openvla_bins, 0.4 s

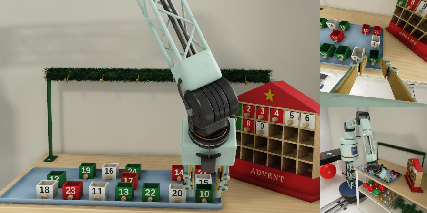R 114 206 1268, 3 63 77, 100 2 -6, 54. Base. Camera 448, 1 -99 -15

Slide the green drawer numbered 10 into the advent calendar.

128 132 131 128 128 128 78 128 128 128
